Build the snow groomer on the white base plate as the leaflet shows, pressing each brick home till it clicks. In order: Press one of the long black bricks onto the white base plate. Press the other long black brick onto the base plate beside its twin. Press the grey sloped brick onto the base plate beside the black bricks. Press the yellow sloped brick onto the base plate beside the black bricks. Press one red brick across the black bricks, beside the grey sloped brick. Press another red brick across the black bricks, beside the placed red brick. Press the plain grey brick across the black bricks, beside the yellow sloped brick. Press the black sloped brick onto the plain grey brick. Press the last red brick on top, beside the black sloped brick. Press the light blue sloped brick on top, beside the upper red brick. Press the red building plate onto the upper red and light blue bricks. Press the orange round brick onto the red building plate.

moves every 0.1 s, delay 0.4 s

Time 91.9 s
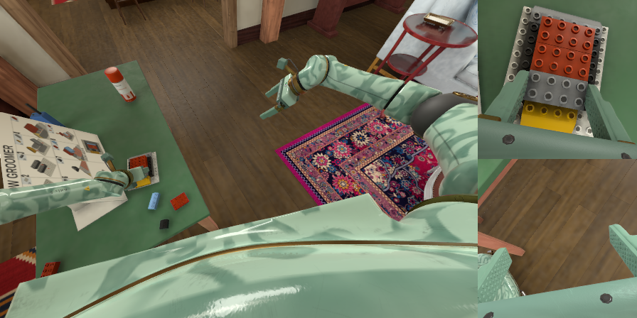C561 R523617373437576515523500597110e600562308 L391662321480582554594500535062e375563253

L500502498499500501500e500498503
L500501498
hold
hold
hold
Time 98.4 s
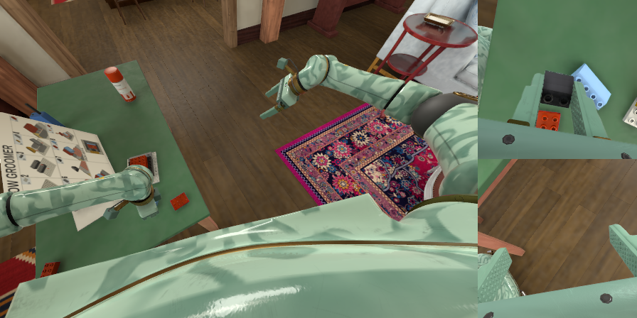C561 R523617373437576515523500597110e600562307 L418656280479597485444500583031e378569252

L487496520500481500500
L487496520500480500500
L487497519501480500500
L487497519501481500500
L487497520500481500500
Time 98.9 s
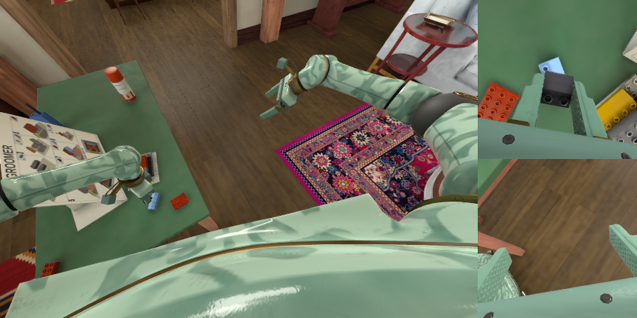C562 R523617373437576515523500597110e600562307 L410653291486597478416500555031e378566255

L487498520500481500500
L487499520500480500500
L487499520500480500500
L487500520500481500500
L487501520501481500500
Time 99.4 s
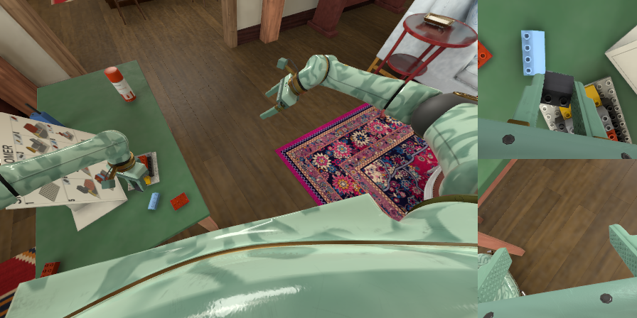C561 R523617373437576515523500597110e600562307 L403652302495597475402500521031e380565259

L487502520501480500500
L488505519500481500500
L491506514500485500500
L496504507
L499501501500498500500
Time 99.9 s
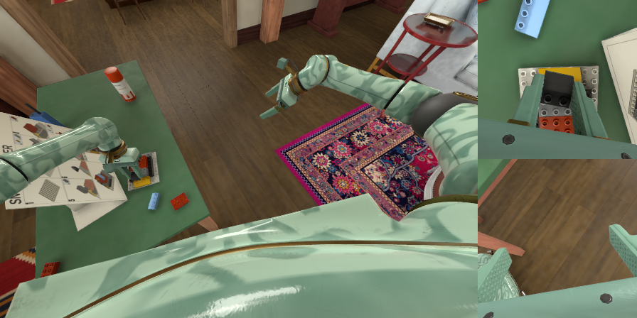C562 R523617373437576515523500597110e600562307 L396652312504596474401501485031e384566264

hold
hold
L500502500501501501500
L501505501
L501508500
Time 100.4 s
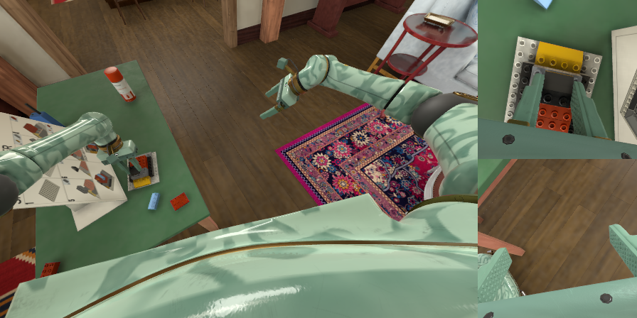C562 R523617373437576515523500597110e600562307 L392654319510596476406501465031e389568268

L500508500
hold
L500501500
hold
hold
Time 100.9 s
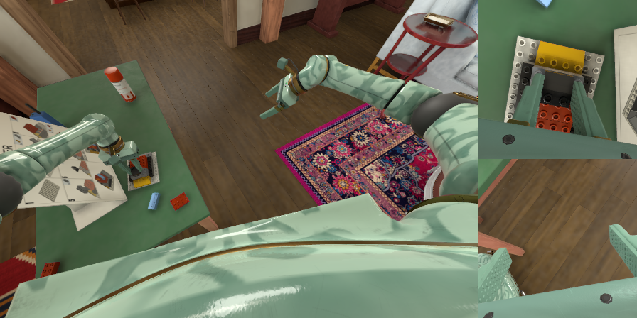C562 R523617373437576515523500597110e600562307 L393656319509597476406500465031e390569269

hold
L500503500
L500507500
L500509499
L500511499
L500511499500500501500
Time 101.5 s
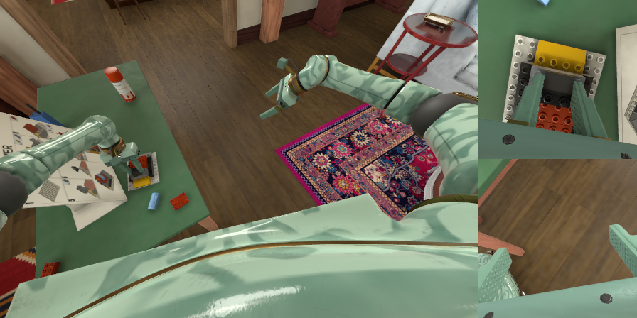C562 R523617373437576515523500597110e600562307 L392658319509597476406500465031e391570269

L500513499499500501500
L500513499501500498500
L500513498502500497500
L500511497
L500508498500500499500
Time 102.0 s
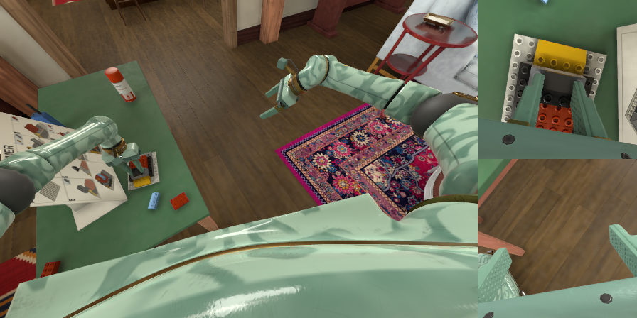C561 R522617373437576515523500597110e599562308 L392659320507597476406499465031e392571271

L500504498e499498500
L500501498
L500500498
hold
hold
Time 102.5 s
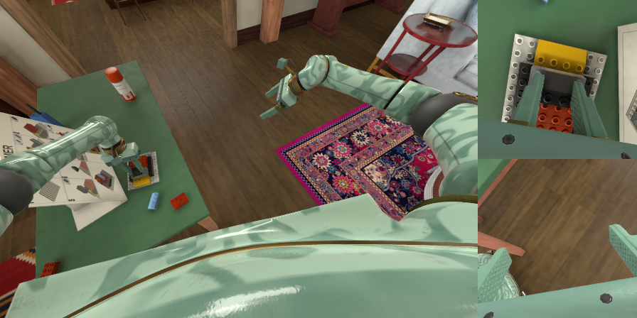C561 R523617373437576515523500597110e599562308 L392659320508597476406499465031e392570270

hold
L500500499500500500540
L500500499500500500540
L500500499500500499540
L500500500500500499540
L501500500500500500540
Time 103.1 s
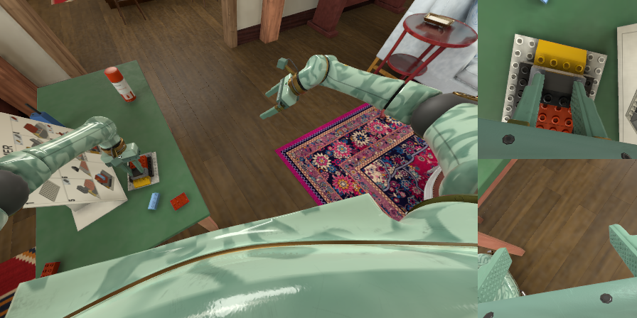C562 R523617373437576515523500597110e600562307 L392659319509597477406500465031e391569270

L501500500500500500530
hold
hold
L500497499
L500485498499501500500
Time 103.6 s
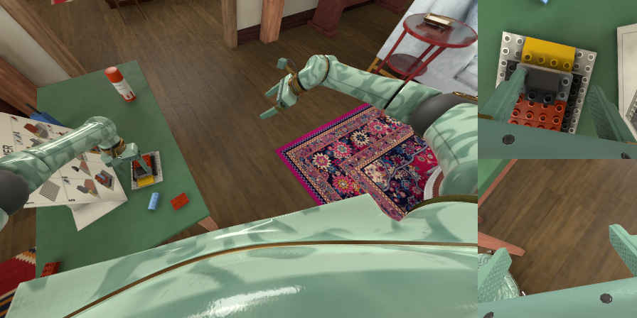C562 R523617373437576515523500597110e600562307 L392659319509597477406500465071e392569270

L501473495499504500500
L505471483499510500500
L509475469497516500500
L510480459496519500500
L508484456496519499500
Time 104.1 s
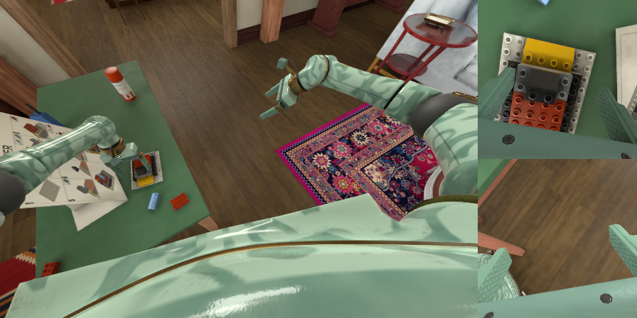C562 R523617373437576515523500597110e600562307 L392658319509597476406500465091e390568269

L506488454495519499500
L504491453495519500500
L500492453495520500500
L496493452495520501500
L493495453495519501500
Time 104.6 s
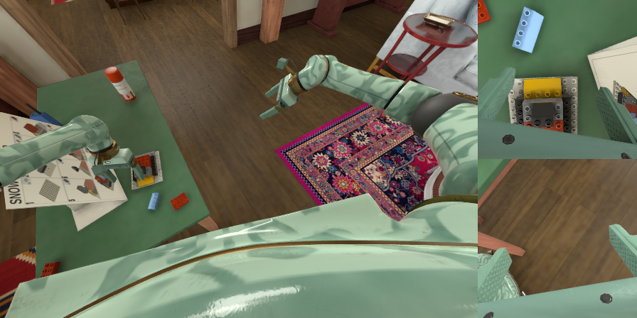C562 R523617373437576515523500597110e600562307 L396644303502596471400499492091e377560257

L490497453495519501500
L485499455495519501500
L481500456496519502500
L477501459496519502500
L474503461496519502500
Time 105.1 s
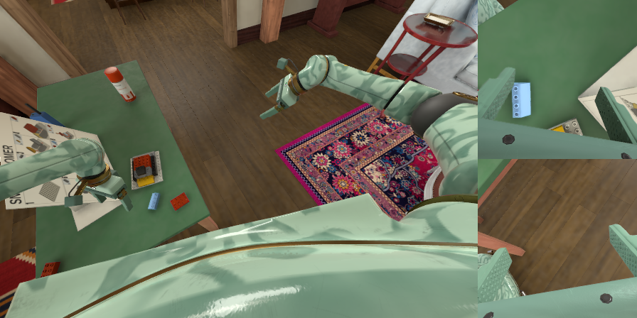C562 R523617373437576515523500597110e600562307 L396640279490593465404499527091e369556244

L471505464496518503500
L467506467497518503500
L464508471497519503500
L463509473497519503500
L461511476498519504500
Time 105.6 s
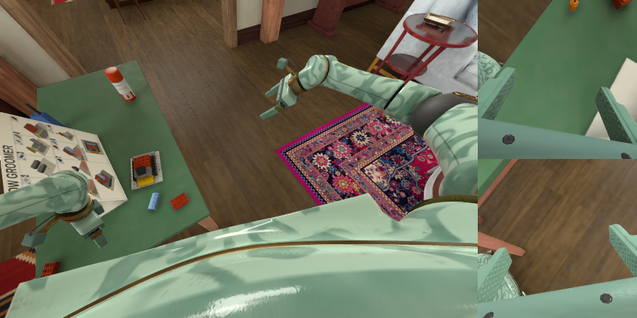C561 R523617373437576515523500597110e600562307 L386640257475590465419500559091e364552227

L460512479498519504500
L459513482498519504500
L459514485499519504500
L460517487499519504500
L461519488499519504500
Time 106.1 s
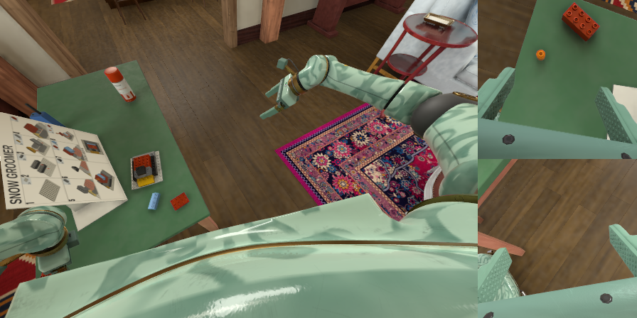C562 R523617373437576515523500597110e600562307 L367644241459587472443500582091e363547213

L467522490499517503500
L474522492500515503500
L486515495500510502500
L496505498
L500500500
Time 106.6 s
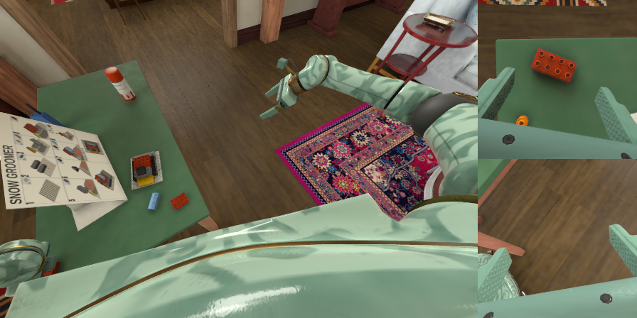C561 R523617373437576515523500597110e600562307 L346653233446583486475500597091e363545208

hold
L500501500
L499506499501498500500
L498512498501497500500
L500515499e501511511
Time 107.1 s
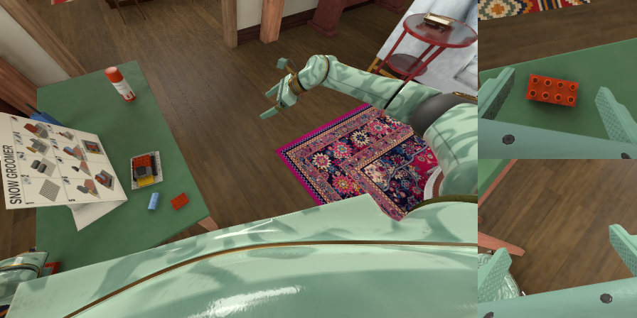C562 R523617373437576515523500597110e600562307 L338659231442581494490501600091e364548209

L500515500e501510512
L500512501
L501508500
L501504499
hold
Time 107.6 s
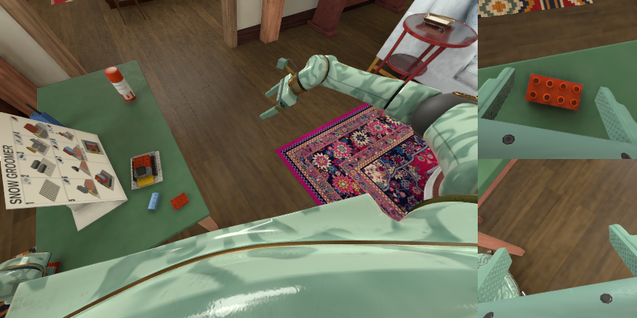C561 R523617373437576515523500597110e600562307 L338663230442581493487500599091e364551211

hold
hold
L500499500500500500460
L500499500500500500460
L500500500501500500460
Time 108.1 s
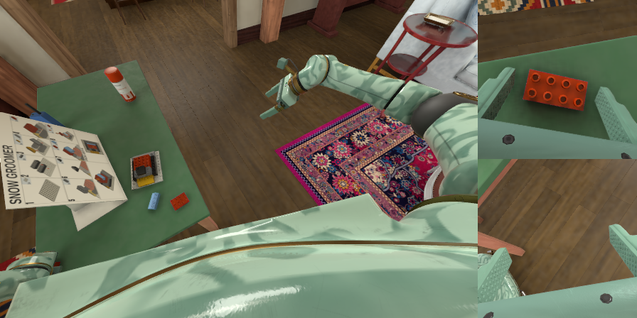C562 R523617373437576515523500597110e600562307 L338667230442581493487500599091e364554214

L500500500501500500490
L501492500500501499490
L503478501500503498490
L512468504500507497500
L528464508500512494500
L540467513500515493500
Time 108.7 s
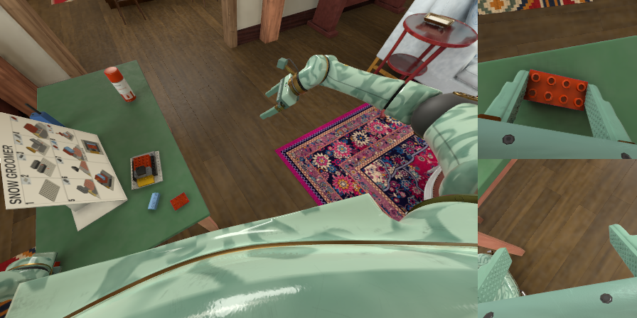C562 R523617373437576515523500597110e600562307 L338667230442581493487499599062e364554214

L546472519500517492500
L548477523499517493500
L549479527499517493500
L548482531499517494500
L546484535499517495500
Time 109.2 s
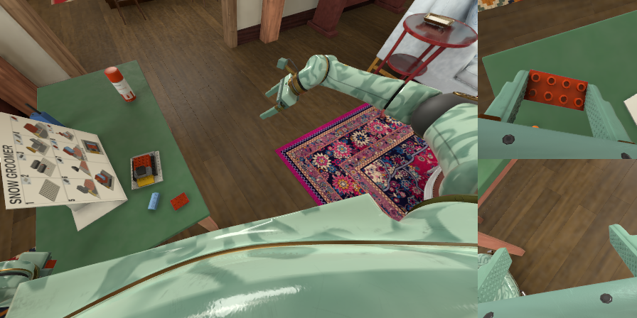C561 R523617373437576515523500597110e600562308 L349652234449586502503500600062e364541204

L543487539499517496500
L539489542499517498500
L534491546499517499500
L529493550500517500500e500518537
L524495554501516500500e501516538
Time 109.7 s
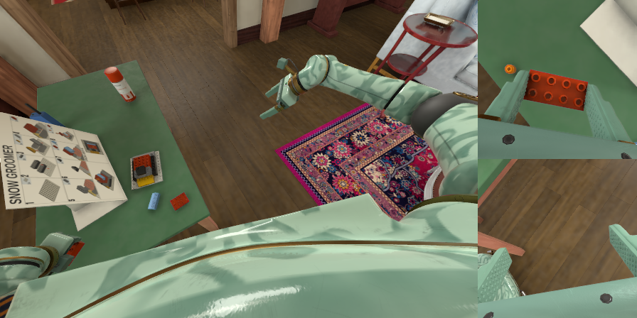C561 R523617373437576515523500597110e600562308 L373642249461591514533500594062e363540203

L517497557502516501500
L512501556502517502500
L507503558503517503500
L502504558505517504500
L497507557506517504500
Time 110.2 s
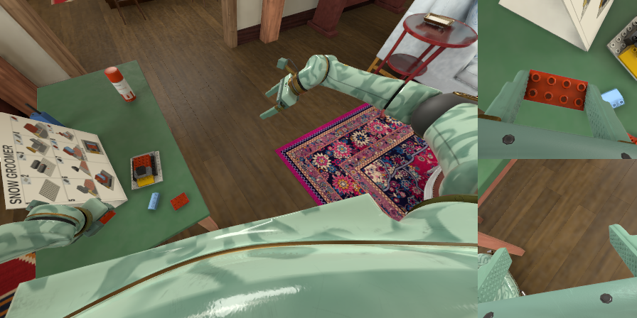C562 R523617373437576515523500597110e600562307 L390638274469592524560500580062e363549220

L494510557506517504500
L491512556507516504500
L490515550507515504500e511508524
L493518540507514503500
L496515527505510502500
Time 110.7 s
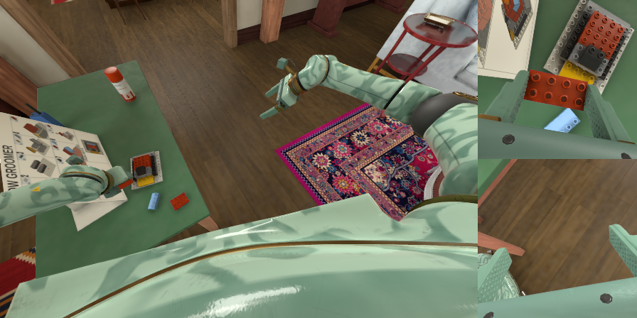C562 R523617373437576515523500597110e600562307 L393640302473589536580500560062e367556237

L498508511
L499502501501501500500
L499500498
hold
L503500500
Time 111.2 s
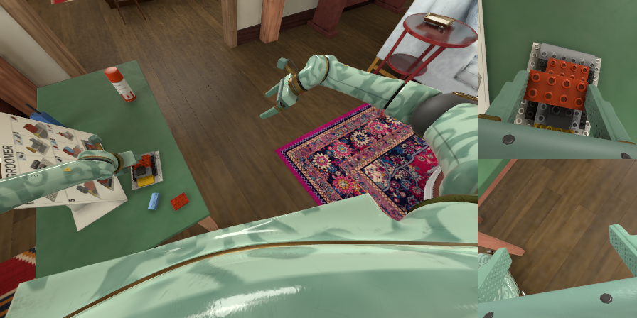C562 R523617373437576515523500597110e600562307 L389648328480583552593500536062e373561249

L510500501502499500500
L512500501
L507500500501499500500
hold
hold
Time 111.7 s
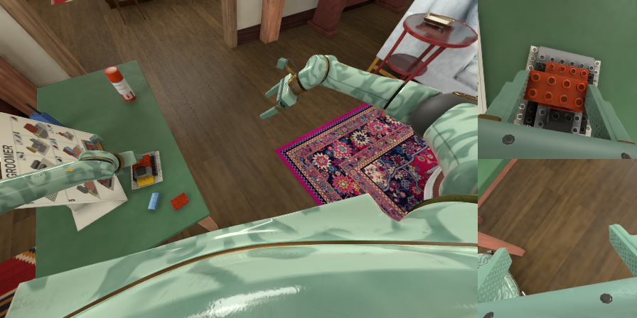C562 R523617373437576515523500597110e600562307 L389649329480582553594500534062e373562249

hold
L501502500
L501506500500500499500
L501509500
L500511499
L500510499
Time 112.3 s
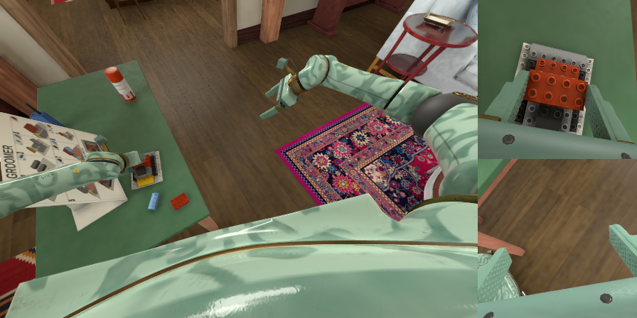C562 R523617373437576515523500597110e600562307 L392649330480581554593499536062e374563249

L501509498
L501507498
L500506499
hold
hold
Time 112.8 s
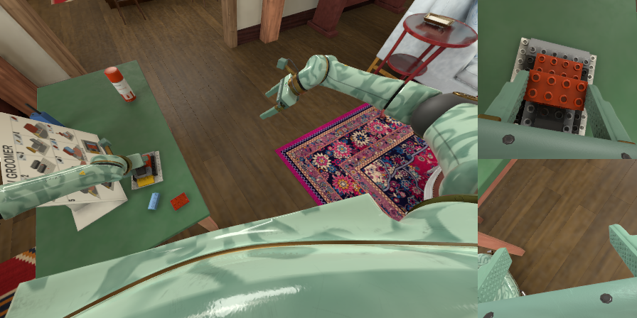C562 R523617373437576515523500597110e600562307 L392654330480582554593499536062e375566250

hold
L500504500499500500500
L500508500499500499500
L500512500499500499500
L500516500498500499500
L500516500496500500500
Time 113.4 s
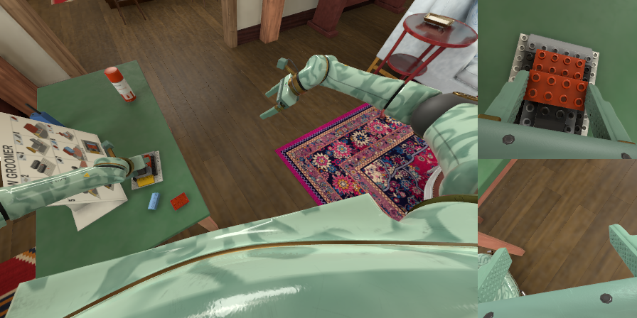C562 R523617373437576515523500597110e600562307 L392656329480581555593499536062e376567251

L500517500496500500500
L499518499498500499500
L499517498499500498500
L499515498
L499512498499500499500
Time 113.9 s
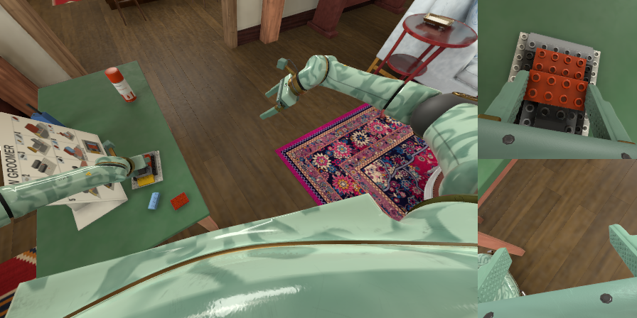C561 R522617373437576515523500597110e599563308 L392657331480582554593499536062e376568253

L499507498
L500502498500500499500
L500501498
hold
L500500499
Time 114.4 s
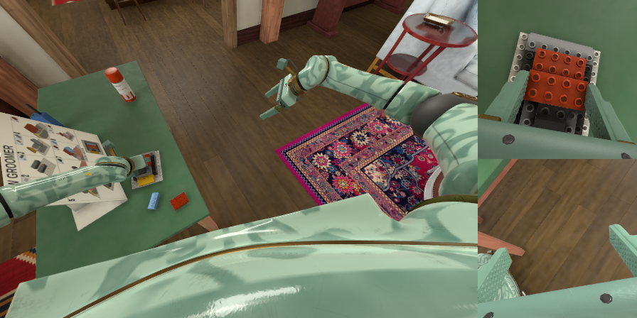C561 R522617373437576515523500597110e599563308 L392657331480582554593499536062e376568252

hold
L500500500500500500528
hold
hold
hold
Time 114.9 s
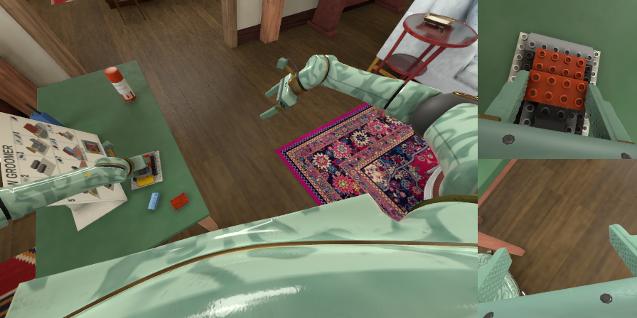C561 R523617373437576515523500597110e600562308 L392657330480582554593499536062e376567251

L500498499
L500486499500498500500
L500474497500495500500
L502472492500489500500
L506479485500484500500
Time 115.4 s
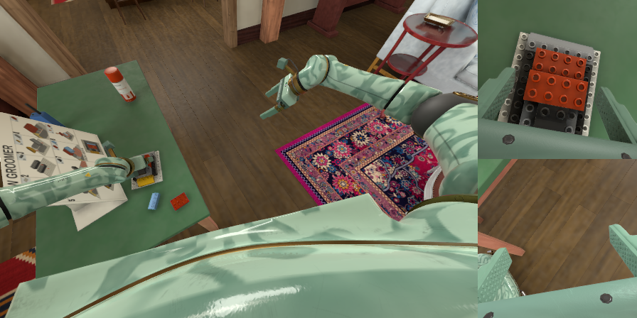C562 R523617373437576515523500597110e600562307 L392657329480582554593499536090e377567251

L509486480500481500500
L510490476500481500500
L511494475500481500500e503506501
L512498474500481500500e505508503
L513502474500480500500
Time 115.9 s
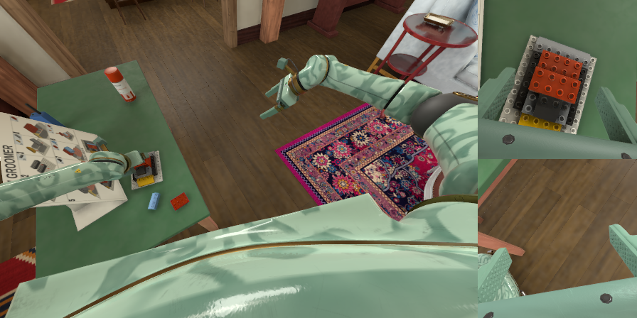C562 R523617373437576515523500597110e600562307 L394647326473582551587499549090e374564249

L512504473500480500500
L512505474500481500500
L512507474499481500500
L512510475499481500500
L512513476500480500500
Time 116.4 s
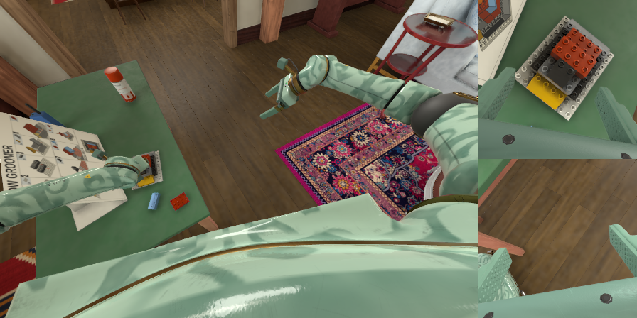C562 R523617373437576515523500597110e600562307 L399644314458582540568499573090e376568249

L511516477500480500500
L510518478500481500500
L508521481499481500500e516515505
L506521486499482500500
L504513492500489500500
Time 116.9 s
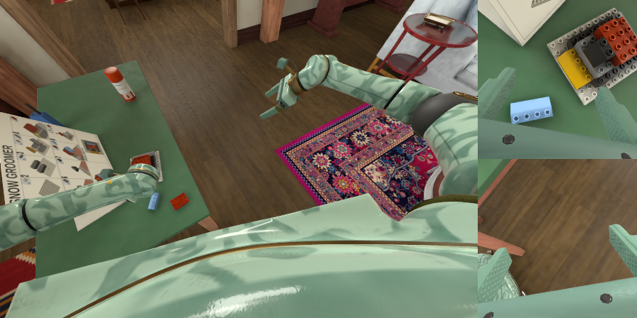C562 R523617373437576515523500597110e600562307 L406649300446582521535499594090e382577249

L502505497500496500500
hold
L500499500500500500500
hold
L500501500
